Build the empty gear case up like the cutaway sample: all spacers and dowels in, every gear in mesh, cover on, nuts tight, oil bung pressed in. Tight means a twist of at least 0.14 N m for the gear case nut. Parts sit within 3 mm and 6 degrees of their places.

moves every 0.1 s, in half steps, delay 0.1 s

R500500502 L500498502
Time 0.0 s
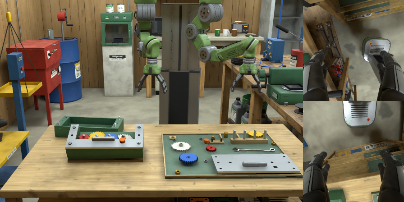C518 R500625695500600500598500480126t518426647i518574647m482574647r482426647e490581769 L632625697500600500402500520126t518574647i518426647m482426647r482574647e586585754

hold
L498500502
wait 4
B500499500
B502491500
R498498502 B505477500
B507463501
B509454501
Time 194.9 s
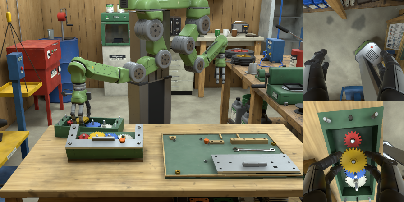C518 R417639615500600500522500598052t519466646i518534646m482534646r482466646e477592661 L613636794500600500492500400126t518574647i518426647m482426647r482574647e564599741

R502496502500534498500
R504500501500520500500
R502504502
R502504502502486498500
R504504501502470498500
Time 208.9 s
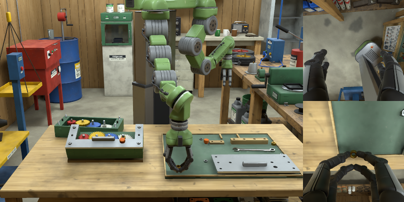C518 R525646513500600495600500501013t518486646i518514646m482506643r482494643e514587593 L621636781500600500492500400126t518574647i518426647m482426647r482574647e572599729

R497496505500498500500
R484478516500492500500
R466458529500486500500
R449442539500480500500
R438432549500476500500
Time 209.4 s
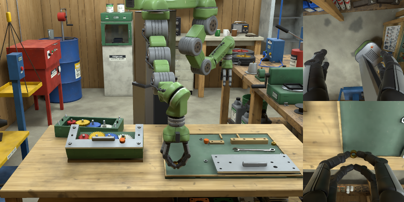C518 R521642516500600495600500507013t518486646i518514646m482506643r482494643e512590596 L621636781500600500492500400126t518574647i518426647m482426647r482574647e572599729

R434428551502474500500
R432428550502474500500
R432430548502474500500
R430434550502472502500
R423450555502470502500
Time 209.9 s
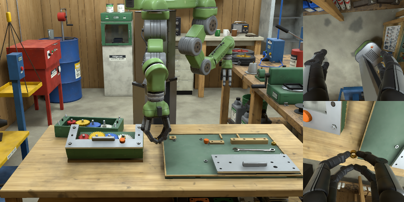C518 R502621530502600494595500532013t518486646i518514646m482506643r482494643e502589606 L621636781500600500492500400126t518574647i518426647m482426647r482574647e572599729

R415470560504470501500
R409484561504470499500
R407494559502470500500
R407498559502470502500
R405500559502470502500
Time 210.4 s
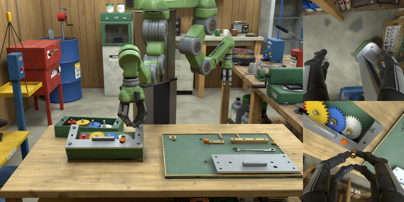C518 R478616546504600495582500557013t518486646i518514646m482506643r482494643e492583619 L621636781500600500492500400126t518574647i518426647m482426647r482574647e572599729

R407500559502470502500
R409500561502472502500
R410500565500474500500
R414502568500474500500
R428502578502476502500
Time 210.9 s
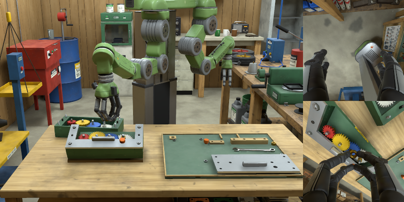C518 R453616563505600496564500577013t518486646i518514646m482506643r482494643e485580629 L621636781500600500492500400126t518574647i518426647m482426647r482574647e572599729

R439504589502478502500
R452508595500478502500
R463514600500478502500
R471526599502480500500
R475540596502480500500
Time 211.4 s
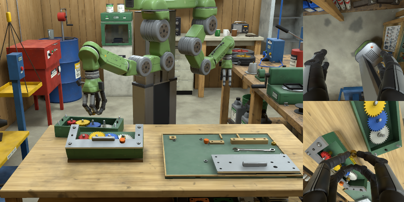C518 R439619588505600497546501589013t518486646i518514646m482506643r482494643e486582644 L621636781500600500492500400126t518574647i518426647m482426647r482574647e572599729

R478548594502480502500
R484548589502480500500
R490542572502484500500
R493532553502488502500
R496518529
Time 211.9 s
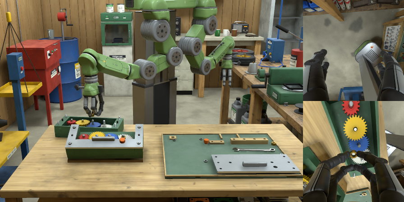C518 R435630609506600498531501595013t518486646i518514646m482506643r482494643e492588654 L621636781500600500492500400126t518574647i518426647m482426647r482574647e572599729

R499506508502498500500
hold
hold
hold
hold
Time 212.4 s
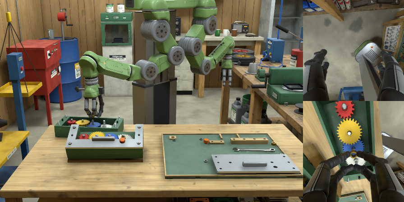C518 R434632613505600499528500596013t518486646i518514646m482506643r482494643e493589655 L621636781500600500492500400126t518574647i518426647m482426647r482574647e572599729

Re498524498
R502500500e495522497 Le500498500
hold
hold
hold
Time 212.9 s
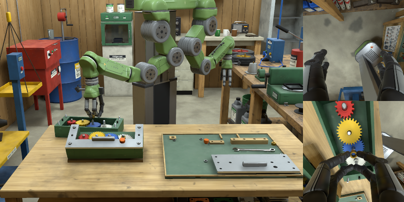C518 R434632613505600499528500596013t518486646i518514646m482506643r482494643e492592654 L621636781500600500492500400126t518574647i518426647m482426647r482574647e572599729

hold
R502510502
R502518500
R500518500
R500516500
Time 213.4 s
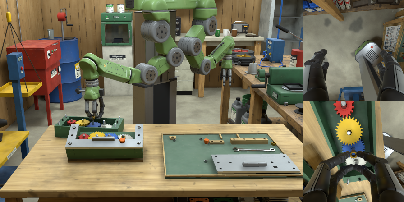C518 R435635613505600499528499596013t518486646i518514646m482506643r482494643e493594655 L621636781500600500492500400126t518574647i518426647m482426647r482574647e572599729

R500520500
R500526500
R500522502
R502516502
R502508500
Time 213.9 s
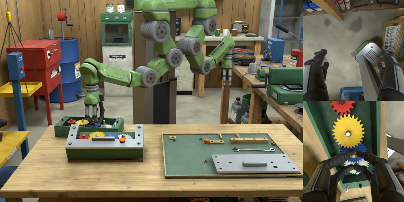C518 R435641613505600499528499596013t518486646i518514646m482506643r482494643e493597655 L621636781500600500492500400126t518574647i518426647m482426647r482574647e572599729

hold
hold
R500498500t500509497i500489496m500495498r500505498
Rt500503499i500496499m500498499r500502499
Rt500499500i500501500m500501500r500499500
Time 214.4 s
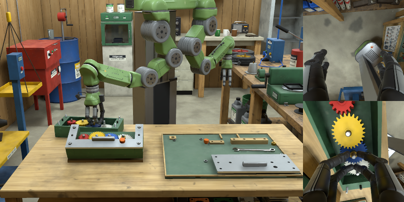C518 R435641612505600499528500596013t518486647i518515646m482506643r482494643e493597655 L621636781500600500492500400126t518574647i518426647m482426647r482574647e572599729

R500498502t500499500i500501500m500501500r500499500
Rt500498500i500501500m500502500r500498500
R500496500t500498500i500502500m500502500r500498500
R500482500t500494500i500505500m500508501r500492501
R500466500t500495500i500505500m500510502r500490502
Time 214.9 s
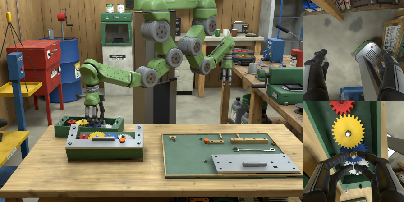C518 R434639613505600499528500596021t518482647i518518646m482510644r482490643e493596655 L621636781500600500492500400126t518574647i518426647m482426647r482574647e572599729

R502456500i500503500m500510503r500490503
R502450502m500507502r500493502
R500454502r500495501
R500464500
R500480500m500502500
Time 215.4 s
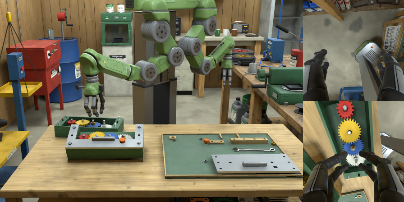C518 R435628613505600499528500596027t518478647i518521647m482520646r482479646e492590654 L621636781500600500492500400126t518574647i518426647m482426647r482574647e572599729

R500494500
hold
hold
B501500501
B506504510
B513511527
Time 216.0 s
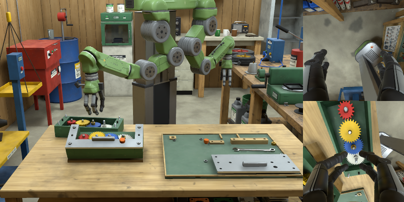C518 R435627612505600499527500596027t518478647i518521647m482522646r482478646e494588653 L621636782500600500493500400126t518574647i518426647m482426647r482574647e573599729

B521518544
B527523555
B529526559
B527524555
B522519545
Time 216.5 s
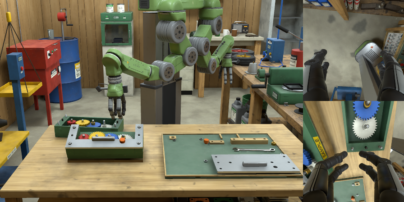C518 R468627598505600500511499599027t518478647i518521647m482522646r482478646e517588649 L624636795500600500509500400126t518574647i518426647m482426647r482574647e584599736

B514511529
hold
hold
hold
hold
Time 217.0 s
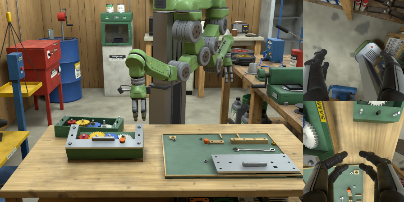C518 R486627593506600500502500600027t518478647i518521647m482522646r482478646e531588647 L623636804500600500518500402126t518574647i518426647m482426647r482574647e589599740

hold
hold
hold
hold
hold
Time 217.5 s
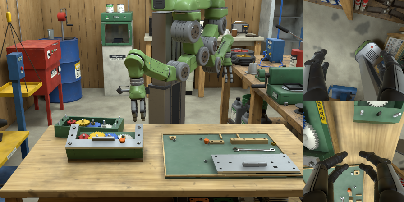C518 R487627593505600500502500600027t518478647i518521647m482522646r482478646e531588647 L624636803500600500518500402126t518574647i518426647m482426647r482574647e589599740

hold
E495501
E475504
E445508
E417512
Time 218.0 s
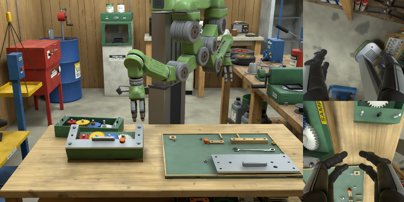C518 R486627592505600500502499600027t518478647i518521647m482522646r482478646e531588647 L624636803500600500518500402126t518574647i518426647m482426647r482574647e589599740

E406514
E417512
E446508
hold
hold
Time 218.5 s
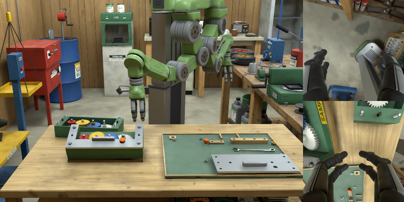C518 R486627592505600500502500600027t518478647i518521647m482522646r482478646e531588647 L624636803500600500518500402126t518574647i518426647m482426647r482574647e589599740

hold
hold
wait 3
L500496500
Re500504500 L500488500e498488501
R500502500e500502500 L501480502e500480500
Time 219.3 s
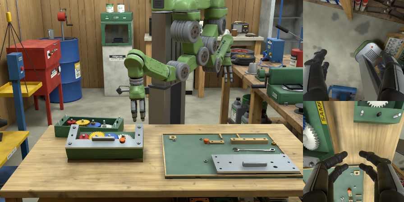C518 R487627593505600500502500600027t518478647i518521647m482522646r482478646e531588647 L624635803500600500518500402126t518574647i518426647m482426647r482574647e589598740

Re503498501 L501474502e500474500
Re503496501 L500470500e500472500
R501500502e503498501 L500478500e500478500
Re503498501 L503486501e500486500
Re503498501 L503490501e500490500
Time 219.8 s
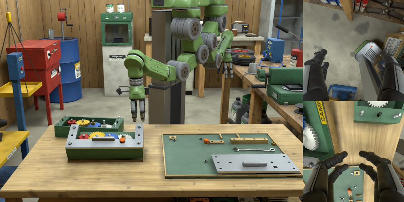C518 R486627592505600500502500600027t518478647i518521647m482522646r482478646e531588647 L624629803500600500518500402126t518574647i518426647m482426647r482574647e589593740

Re503498501 L500492500e500492500
Le500494500
L501498502
L501498502
hold
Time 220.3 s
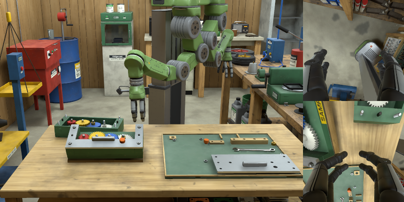C518 R487627593505600500502500600027t518478647i518521647m482522646r482478646e532587648 L624628803500600500518500402126t518574647i518426647m482426647r482574647e589591740

L500500500
hold
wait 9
R495480481
R488460457
R481456432
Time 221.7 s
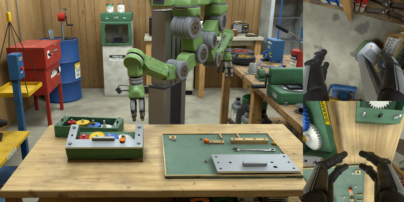C518 R485623588505600500502499600027t518478647i518521647m482522646r482478646e529584644 L624627804500600500518500402126t518574647i518426647m482426647r482574647e589590740

R481464415
R499478408
R529490412497500499500
R564494433497500499500
R589496453
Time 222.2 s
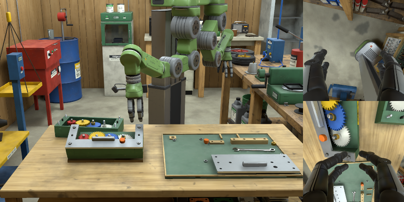C518 R487618567507600501502499600027t518478647i518521647m482522646r482478646e522579629 L623627803500600500518500402126t518574647i518426647m482426647r482574647e589590740

R603502467497498499500
R605506471e533508498
R601508474499500496500e533504498
R602510476e532506499
R604512480e532508499
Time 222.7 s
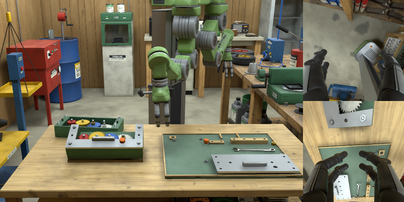C518 R515619557507600500502499600027t518478647i518521647m482522646r482478646e531581627 L624627803500600500518500402126t518574647i518426647m482426647r482574647e589590740

R603510484e532508499
R605510488499498496500e530506499
R604510492e529506498
R604510497500500496500e530506499
R605512501e530508499
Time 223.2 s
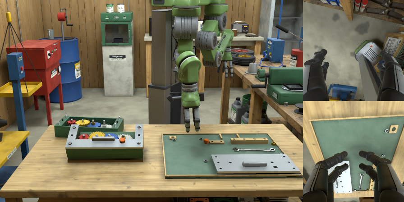C518 R546623553509600501501499600027t518478647i518521647m482522646r482478646e541583626 L624627803500600500518500402126t518574647i518426647m482426647r482574647e589591740

R604514503499500496500
R603514508
R603514512499498496500
R603516517
R601516519499500496500
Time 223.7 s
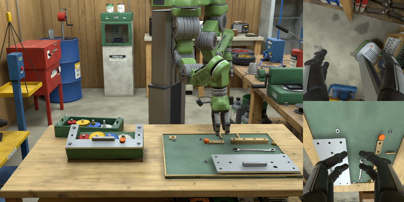C518 R576628555510599500500500600027t518478647i518521647m482522646r482478646e550588626 L624627803500600500518500402126t518574647i518426647m482426647r482574647e589591740

R601516524500500496500
R598516527
R598518531499500496500
R596520534499500496500
R596520538500498496500
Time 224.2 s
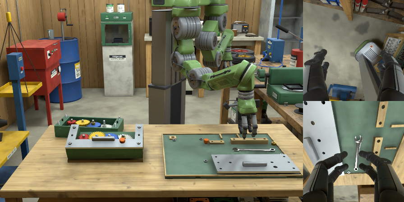C518 R603633562512599500500500600027t518478647i518521647m482522646r482478646e560593627 L624627803500600500518500402126t518574647i518426647m482426647r482574647e589591740

R595518541
R591520542499500496500
R590520545498500494500
R585518545
R569514540
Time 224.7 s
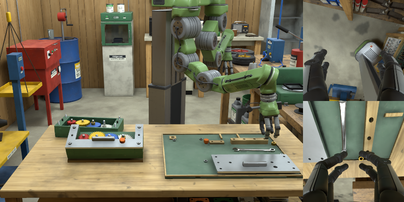C518 R629639574514599500500500600027t518478647i518521647m482522646r482478646e570596629 L624627803500600500518500402126t518574647i518426647m482426647r482574647e589591740

R550510530
R525506516501500497500
hold
R496500501
hold
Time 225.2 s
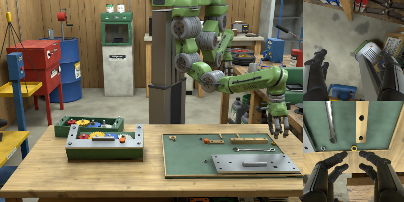C518 R637641578515599500500500600027t518478647i518521647m482522646r482478646e573596629 L624627803500600500518500402126t518574647i518426647m482426647r482574647e589591740

hold
hold
hold
R496498501
hold
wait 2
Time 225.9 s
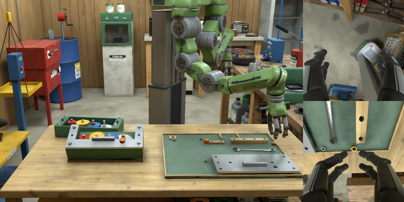C518 R636640578515599500500500600027t518478647i518521647m482522646r482478646e572596629 L624627803500600500518500402126t518574647i518426647m482426647r482574647e589591740

R503516503499498498500
R507534506
R504536505
R501530502t500503500i500497500m500498500r500502500
R499524503t500505500i500495500m500496500r500504500
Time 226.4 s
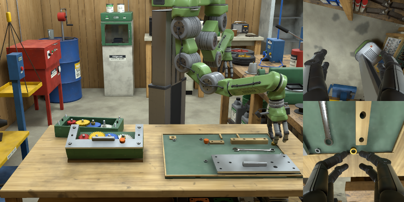C518 R637647579516599501499500600027t518478647i518521647m482522646r482478646e572598630 L624627803500600500518500402126t518574647i518426647m482426647r482574647e589591740

R498516501t500505500
R498508501t500505500i500495500m500496500r500504500
Rt500503500i500497500m500496500r500504500
Rt500501500i500499500m500499500r500501500
Rt500505498i500493497m500495498r500505498
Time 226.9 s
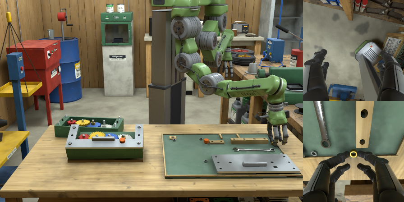C518 R637650579516599500499500600017t518484647i518517647m482517646r482484646e572600630 L624627803500600500518500402126t518574647i518426647m482426647r482574647e589591740

Rt500509496i500487495m500490496r500510496
Rt500512495i500483493m500486494r500514494
R499494503m500490496r500510496
R499488503i500483494m500494498r500506498
R498478501t500508497i500489496m500500501r500500501
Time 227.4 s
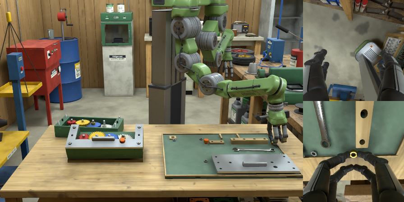C518 R637650579516599500499500600014t518486646i518515646m482507642r482494642e572600631 L624627803500600500518500402126t518574647i518426647m482426647r482574647e589591740

R498472501t500505498i500493498m500504502r500496502
R498466501
R498462501
R498474501
hold
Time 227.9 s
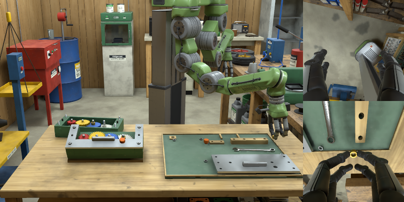C518 R637641579516599500499500600014t518485646i518516646m482510644r482490644e572597630 L624627803500600500518500402126t518574647i518426647m482426647r482574647e589591740

hold
hold
B497499500
B487496500
B474492500
B462488500
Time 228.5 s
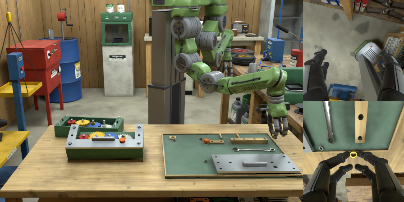C518 R635642579515599501499500600014t518485646i518516646m482510644r482490644e566597631 L622628804499600500518501402126t518574647i518426647m482426647r482574647e584591741

B452485500
B445483500
B443482501
B444482501
B447484500
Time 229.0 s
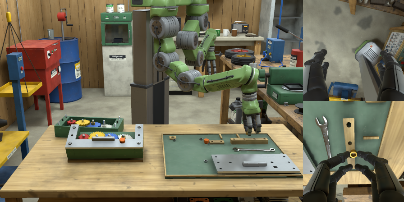C518 R607641586516599500499500600014t518485646i518516646m482510644r482490644e543597637 L594627811500600500518500402126t518574647i518426647m482426647r482574647e560591747

B454486500
B465489500
B477493500
B490497500
hold
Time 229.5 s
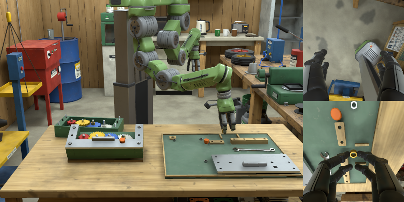C518 R584641591517599500498500600014t518485646i518516646m482510644r482490644e521597642 L571627816500600500518500402126t518574647i518426647m482426647r482574647e537591752

hold
hold
hold
hold
R474488482500506500500
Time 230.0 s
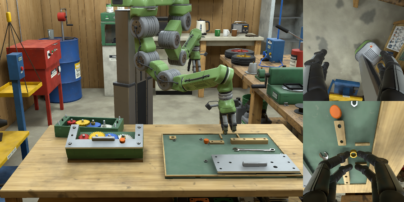C518 R586642591516599500498500600014t518485646i518516646m482510644r482490644e520597642 L572628816499600500518500402126t518574647i518426647m482426647r482574647e537591752

R456484457500512500500
R441480439500516500500
R429478431500518500500
R420474430500520500500
R416470431500522500500
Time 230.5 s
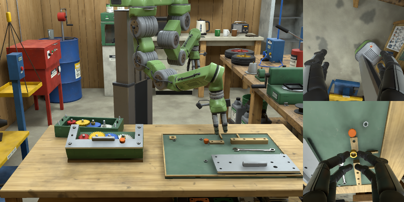C518 R573637579516599499510500600014t518485646i518516646m482510644r482490644e516596638 L572627816500600500518500402126t518574647i518426647m482426647r482574647e537591752

R412470437498522501500i500491497m500499500r500501500
R411470440498522501500t500505499i500492497m500500501r500500501
R410472444501524502500i500491497m500499500r500501500
R410470449501524502500i500492497m500501500r500499500
R404470455499526503500t500506498i500491497m500499499r500501499
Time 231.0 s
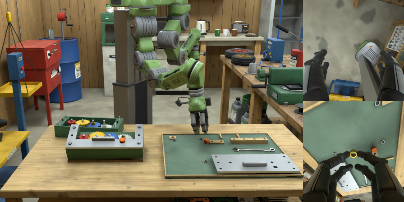C518 R547629560516599495533500594015t518485647i518515646m482510644r482491644e506591629 L571627816500600500518500402126t518574647i518426647m482426647r482574647e537591752

R402468460498526501500i500492498m500501500r500499500
R398470468500526500500i500491497m500499500r500501500
R396470475501526502500i500492497m500501500r500499500
R396470484501526502500i500491497m500499500r500501500
R396470490501526502500t500508497i500490496m500498499r500502499
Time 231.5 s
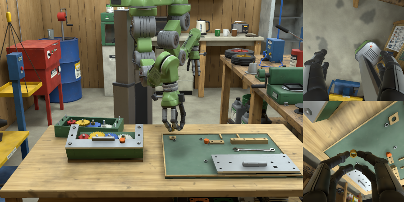C518 R522622551514599492553500585014t518485647i518515646m482510644r482491644e498588626 L571627816500600500518500402126t518574647i518426647m482426647r482574647e537591752

R395472499501526502500t500509496i500488495m500496498r500504498
R394474508498528501500t500510496i500486495m500495498r500505498
R394482519498528501500t500511496i500485494m500495498r500505498
R394492525501526502500t500511495i500483493m500494498r500506498
R395498533501526502500
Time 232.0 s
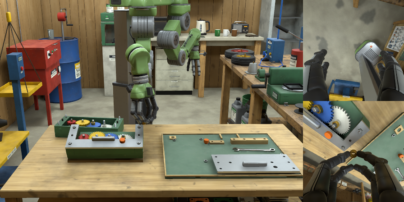C518 R490615552511599487575500566013t518486647i518515646m482507643r482494643e486586630 L571627816500600500518500402126t518574647i518426647m482426647r482574647e537591752

R398502541501524502500
R401504548503524501500
R402504552503524501500
R409504560501522502500
R417504570501520502500
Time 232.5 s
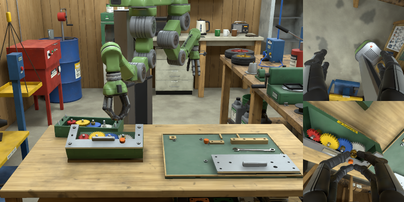C518 R464616562508599486587500549013t518486646i518515646m482506643r482494643e479587638 L571627816500600500518500402126t518574647i518426647m482426647r482574647e537591752

R431506584501518502500
R447512593501516502500
R463524600502514499500
R474538600502514499500e532504580 Le500502500
R482548599503512501500
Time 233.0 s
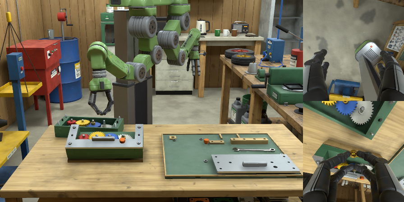C518 R447619586506599484594500533013t518486646i518515646m482506643r482494643e479591655 L571627816500600500518500402126t518574647i518426647m482426647r482574647e537591752

R486548593503512501500
R490544576503510501500
R495534555503508501500
R499520530
Rt500507498i500488496m500500499r500500499
